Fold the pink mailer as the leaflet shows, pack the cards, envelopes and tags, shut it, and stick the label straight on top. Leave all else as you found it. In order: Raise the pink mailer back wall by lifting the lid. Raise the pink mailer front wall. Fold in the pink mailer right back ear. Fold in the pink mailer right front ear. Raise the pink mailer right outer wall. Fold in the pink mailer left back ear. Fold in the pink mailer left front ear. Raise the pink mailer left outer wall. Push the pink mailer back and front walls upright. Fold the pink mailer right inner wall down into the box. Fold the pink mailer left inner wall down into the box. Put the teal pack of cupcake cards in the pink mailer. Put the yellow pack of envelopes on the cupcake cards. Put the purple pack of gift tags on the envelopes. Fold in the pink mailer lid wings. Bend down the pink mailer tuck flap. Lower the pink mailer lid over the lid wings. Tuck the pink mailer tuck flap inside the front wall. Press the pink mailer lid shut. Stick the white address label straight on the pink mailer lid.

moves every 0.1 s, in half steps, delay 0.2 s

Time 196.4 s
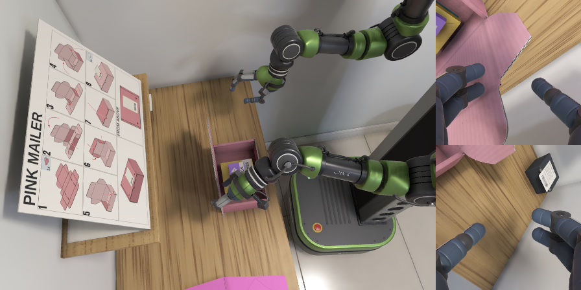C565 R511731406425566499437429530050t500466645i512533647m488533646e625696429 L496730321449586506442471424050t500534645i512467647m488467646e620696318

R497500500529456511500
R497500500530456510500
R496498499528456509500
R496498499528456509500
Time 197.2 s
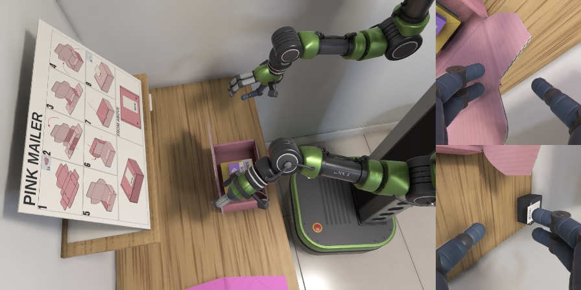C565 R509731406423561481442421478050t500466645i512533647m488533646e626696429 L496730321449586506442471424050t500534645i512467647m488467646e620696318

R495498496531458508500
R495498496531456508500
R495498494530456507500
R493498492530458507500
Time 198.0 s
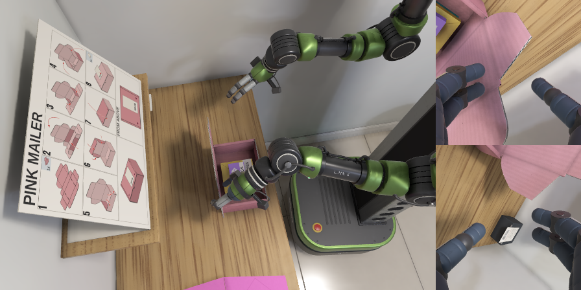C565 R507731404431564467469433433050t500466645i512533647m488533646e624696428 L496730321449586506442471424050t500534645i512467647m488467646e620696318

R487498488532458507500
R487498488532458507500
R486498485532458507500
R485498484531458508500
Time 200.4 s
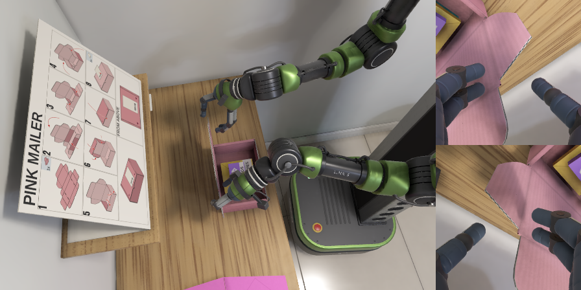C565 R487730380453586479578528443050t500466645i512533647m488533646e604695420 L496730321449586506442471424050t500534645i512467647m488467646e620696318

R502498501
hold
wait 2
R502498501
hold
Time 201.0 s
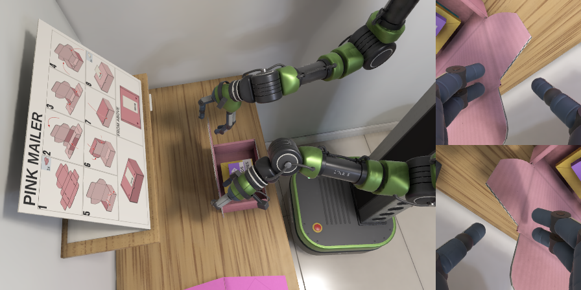C565 R487730379453586479578529445050t500466645i512533647m488533646e604695420 L496730321449586506442471424050t500534645i512467647m488467646e620696318

hold
R500518500500500497500 L500518503502498497500
R498538499499502494500 L498538503504496495500
R497556498497504490500 L496556502506494492500
R497562498498508489500i500499500 L496562502504494491500i500501500
R497558498494512488500t500504500i500497500m500497500 L498556503509488492500t500496500i500503500m500503500
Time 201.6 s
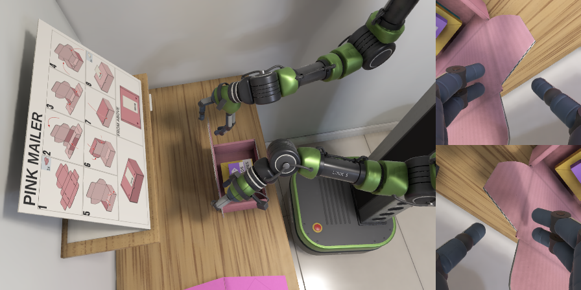C565 R487734379455587479578527444050t500466645i512533647m488533646e603694419 L496734321451587506443473423050t500534645i512467647m488467646e619696318

R501546498490518487500t500500501i500499500m500500501 L500546503513482492500t500500501i500501500m500500501
R503528500484526488500m500499500 L503530502520474493500t500499500m500501500
R507514500480532487500t500499500 L506514502525468493500t500501500
R509502502476536485500 L509502502526464495500
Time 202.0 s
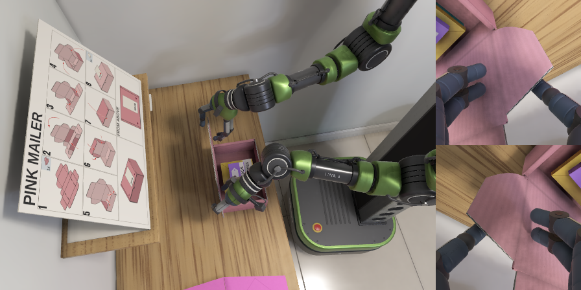C565 R486742379459589478575519437048t500467646i512531647m488532647e600694418 L495742322454588508448480417048t500533646i512468647m488468647e616696319

R510496503473538485500t500501500 L510496500528462496500t500499500i500501500m500501500
R509492504473540485500t500504500i500497500m500497500 L510492500529460494500t500495499i500504499m500503499
R509492504473540485500t500502500i500498500m500498500 L510492500529460494500t500492498i500506499m500506499
R510492503473540485500t500504499i500497499m500497499 L510490500530462493500t500492498i500506499m500506499
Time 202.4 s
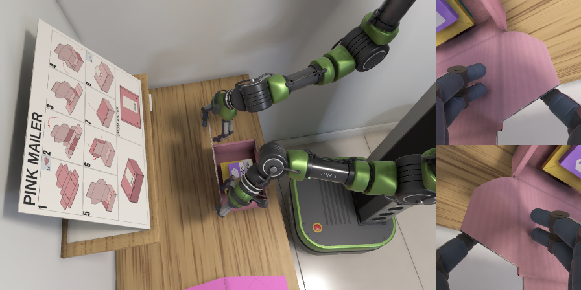C565 R487743379461588474562505422047t500468646i512531647m488532646e598693417 L496742322455588512465495406046t500532645i512469647m488469647e614695319

R510492503472538484500t500506498i500495499m500495499 L512492501532462494500t500496499i500503499m500504499
R512492504473538483500t500505499i500496499 L512490501532462494500t500497500i500502500m500505500
R512490504471538481500 L513490502532462494500t500499501m500504500
R512490504471538481500t500505499i500496499m500493499 L513490502533462492500
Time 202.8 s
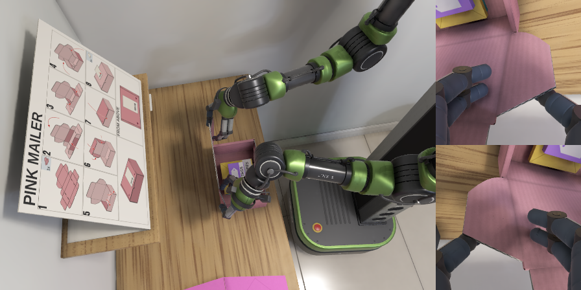C565 R489742379462587470545488411039t500473644i512527646m488530646e596693417 L498741322455588518485512402036t500526644i512474646m488471646e612695319

R512490501471538481500t500503499i500498500m500495499 L512492504533462492500t500500501m500502499
R513492500471536481500t500504499i500497500m500493499 L512492504533462492500t500501500i500499500m500501500
R513492500473536480500t500502500m500495500 L511494506533464489500
R514494498473536480500t500500501i500500501m500498500 L512494507533464489500t500501500i500498501
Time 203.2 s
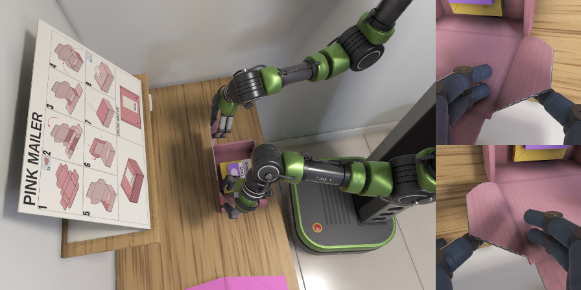C565 R490740379464586464525471408034t500475644i512524645m488527646e594692417 L499740322454586524504529404036t500526645i512475646m488473646e610695318

R515494493473536480500t500501500m500498500 L512494511533464489500t500499500i500500501m500501500
R520494487471532479500t500507498i500496499m500495499 L513494520533468489500t500492498i500505499m500506499
R521494478471528479500t500511497i500493498m500493499 L513496530534472491500t500485495i500511497m500511497
R522496467475518484500t500510497 L510496537530482493500t500481493i500513496m500513496
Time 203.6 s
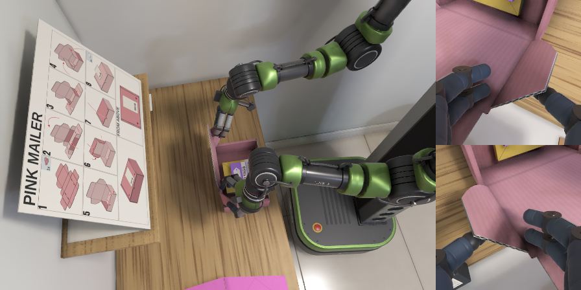C565 R492740378466584458504456410032t500475645i512524646m488523646e593692417 L501740324454584530523544413036t500527645i512474647m488475646e608695318

R520498460480506490500t500511497i500494499m500494499 L505498544522494497500t500485494i500509497m500509497
R515500456484496495500t500496502i500504502m500504502 L500498544517504500500t500488497i500508499m500507499
R510500463488492499500t500489503i500509502m500509502 L496498539510508503500t500515505i500488503m500488503
R506496489497496500500t500487504i500510502 L500494513503504502500t500519506i500487504m500487504
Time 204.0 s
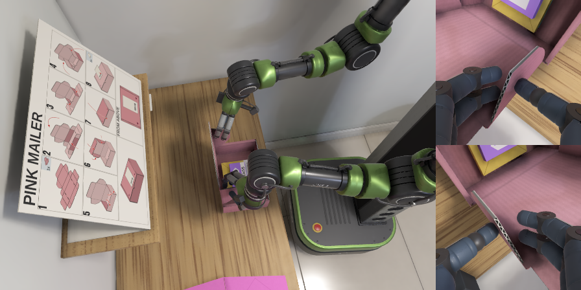C565 R495739373468581450495446416019t500482643i512517645m488517645e592692417 L502739330454581538531554422010t500513640i512486643m488486643e608695318

R503490520506500502500t500491502 L506486482493498500500t500521505
R500476544515500506500t500495501 L514476458483498503500t500512502
R497464558520498513500 L515464446476502505500t500507501
R497448558524492518500t500500499 L515448446471510509500t500502500
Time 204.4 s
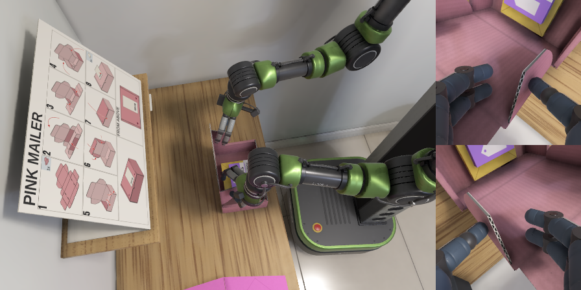C565 R495738374468581450496447416042t500468647i512527647m488526647e593692417 L502738329454581537530553421043t500534647i512474647m488474647e608695318

R499438552523488519500t500503499 L517438450472512511500t500495499
R500450537518490516500t500504499 L513450465478510509500t500492499
R502468521t500504499 L510468480
Lt500495499
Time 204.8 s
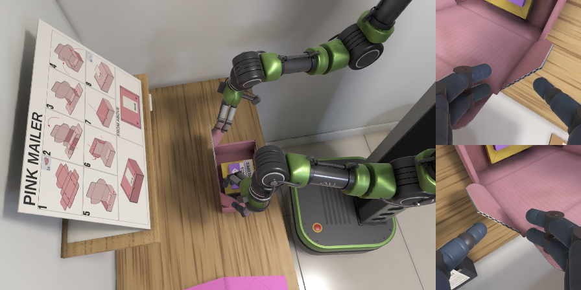C565 R494730382463583458505457410041t500469646i512527647m488526647e596693419 L504730321452583528523543413042t500533646i512474647m488474647e611695318

hold
hold
hold
hold
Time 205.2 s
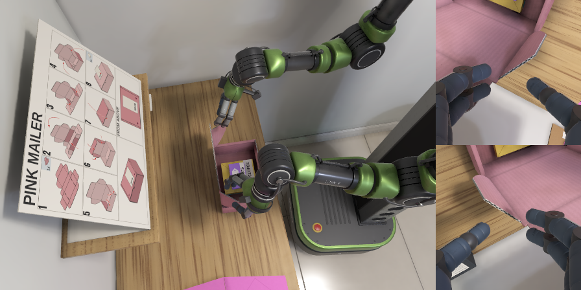C565 R494729383462583460506459409038t500472645i512527647m488526647e596693419 L504729320451583527522541412038t500528645i512474647m488474647e612695318

hold
L503498502
hold
hold
R520480493493512502500t500501500i500499500m500498500 L540500500504508495500t500498500i500502500m500502500
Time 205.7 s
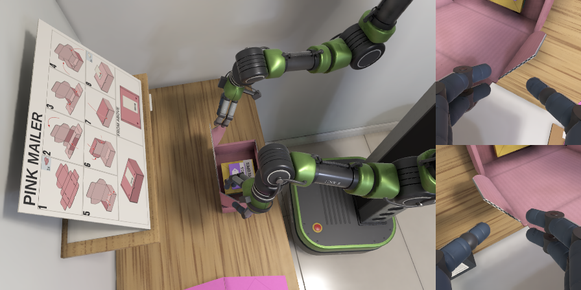C565 R494729383462583460506459409038t500472645i512527647m488526647e596693419 L504728320451583527522541412038t500528645i512474647m488474647e612695318

R537460483486526502500t500505499i500496499m500496499 L577504497507516490500t500491497i500508498m500508498
R551448478480538503500t500501500i500499500m500498500 L604518497513522485500t500498499i500503499m500502499
R555446479479542502500m500501500 L606536501516526485500t500490497i500509498m500508498
R549454481479544502500 L578566508513524485500t500501502i500499501m500499501
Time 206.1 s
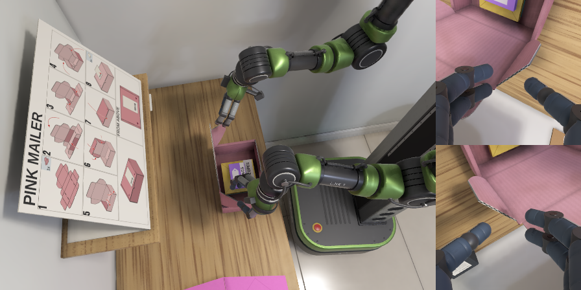C565 R498725381457581460498454411033t500474645i512525646m488524646e599694419 L512729320456584532518543412028t500523644i512478646m488478646e618696317

R536466485477544501500 L542594514508522486500t500497500i500503500m500503500
R521478485476544502500 L514614515497520488500t500504502i500496501m500497501
R512488484474544501500 L496624512488520489500
R503490475477544501500 L489626504485516494500
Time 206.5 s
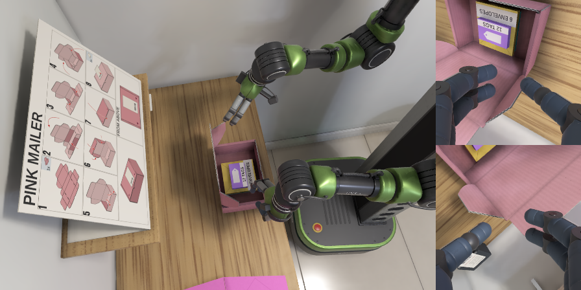C565 R504718378447575462479444420036t500473645i512525646m488526647e604694420 L522741321467585541511547412025t500521644i512480646m488479646e624696317

R499488464477544501500 L487618498486512499500
R491480448478544499500 L492586494
R485474437478544499500
R478472432480546497500 L500520497
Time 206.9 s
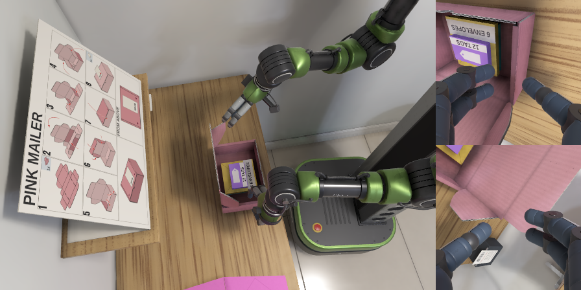C565 R503717374438571466462435434036t500473645i512525646m488526647e603694419 L520760322473589537505540408030t500524645i512477646m488477646e621696317

R473474435480546497500
R470480443479544495500
R468484449479544495500
R468488456478544493500
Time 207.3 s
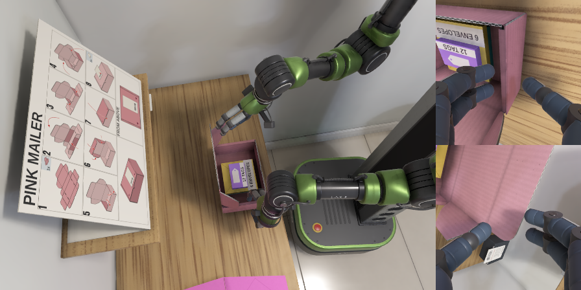C565 R499713364431568475447430453036t500473645i512525646m488526647e596692413 L520763321472589537505539408030t500524645i512477646m488477646e620696317

R470490460478544493500
R472494464479544492500
R474496468479542492500
R481498479485532494500
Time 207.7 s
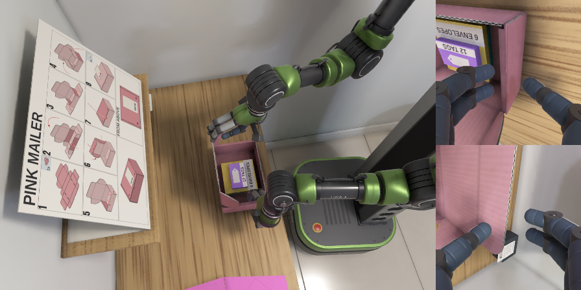C565 R494711357429568484436427475036t500473645i512525646m488526647e590689407 L520763321472589536505539408030t500524645i512477646m488477646e621696317

R490498487491518496500
hold
hold
hold
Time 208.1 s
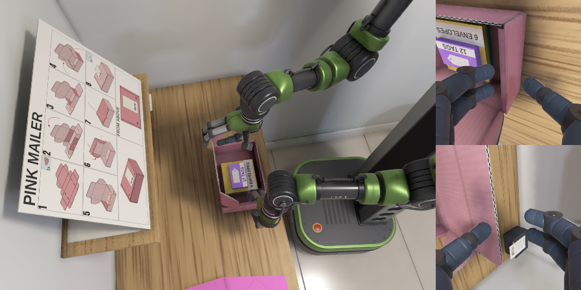C565 R491711354429570489431428489036t500473645i512525646m488526647e586687405 L520763321472589536505539408030t500524645i512477646m488477646e621696317

hold
R503514502 L500512500
R506532502 L500524497
R509548502 L500528497
R510554503 L501526498
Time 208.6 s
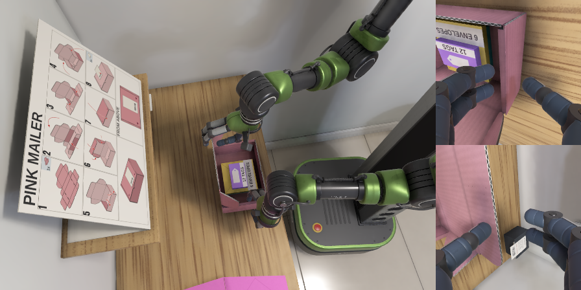C565 R491713354429570489431428489036t500473645i512525646m488526647e587687405 L520764321472589537505539408030t500524645i512477646m488477646e620696317

R510552503499500504500 L502520501
R510550503497502510500 L502516501
R509542502496502522500 L502512501
R507530500494500535500
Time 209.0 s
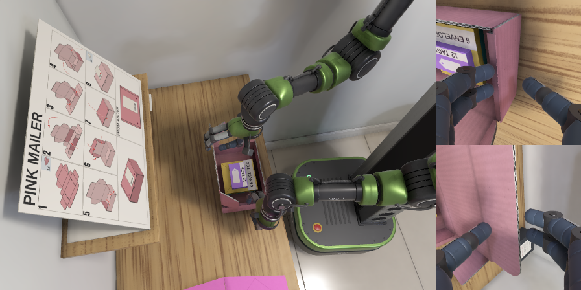C565 R492721354428569489432427489036t500473645i512525646m488526647e590689407 L519768321472589537505539408030t500524645i512477646m488477646e619696317

R507522500492500544500 Li500501501
R506514502492500548500 Li500502501
R508512503492500551500
R510508503492498551500 Li500503501
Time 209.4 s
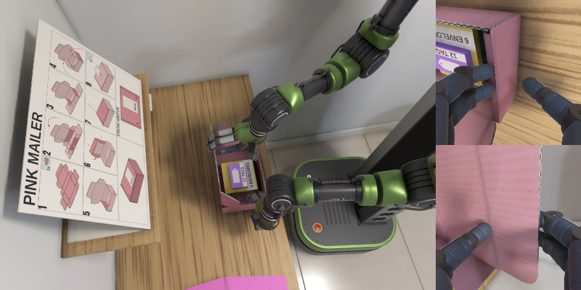C565 R493725354416553488448415492036t500473645i512526647m488526647e599692411 L519768321472589537505540408031t500524645i512475646m488477646e619696317

R512508504492498551500
R515508503492500551500 Li500504501
R518508503492500551500
R518510503491500553500 Li500504501
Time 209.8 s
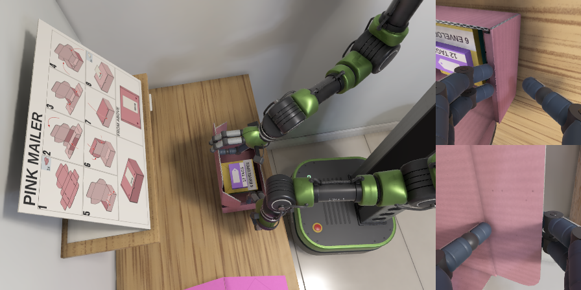C565 R494726355405528486472404495037t500473645i512526647m488527647e608695417 L519768321472588537505540408031t500524645i512475646m488477646e619696317

R518510503491498553500m500499500
R519512504491498553500t500500501 Li500505500
R519512504492498551500 Li500505500
R519514504492500551500
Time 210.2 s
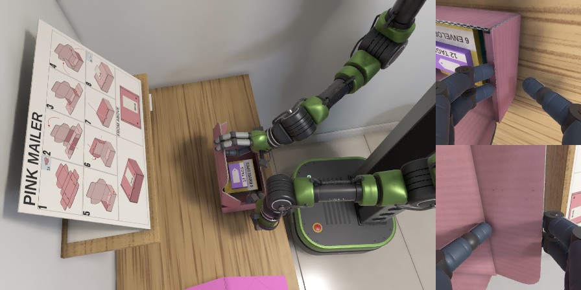C565 R496727355401501486499400499037t500473645i512527647m488527647e613696421 L519768321472588537505540408031t500524645i512475647m488477646e619696317

R518514503492500551500
R516516502491498553500i500498499m500498499 Li500506500
R516516502491498553500
R516518502491498553500
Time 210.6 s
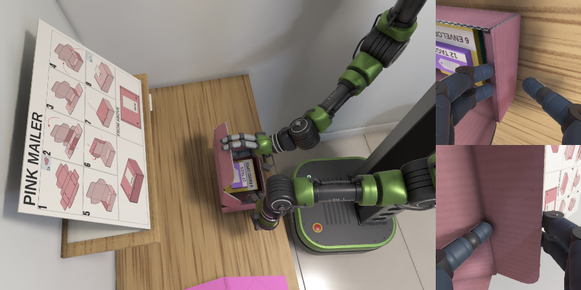C565 R499728356404475486525403503037t500473646i512527647m488527647e614696421 L519768321472588537505540408030t500524645i512476647m488477646e619696317

R518522503492498551500m500498499
R520524503492498548500
R524526501t500497501
R526528502495498516500i500497500m500497500
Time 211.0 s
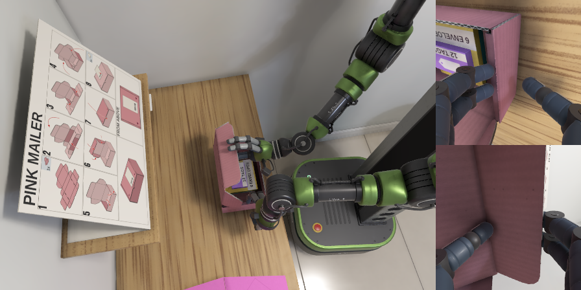C565 R501731356414450487550413506036t500475645i512527646m488527646e607694415 L519768321472588537505540408030t500524645i512477647m488477646e619696317

R528530503498498499500t500498500i500496500m500496500 Li500506500
R528532506502500484500
R525532506504502471500t500501499i500495499
R524532505507502460500m500495499 L504508501
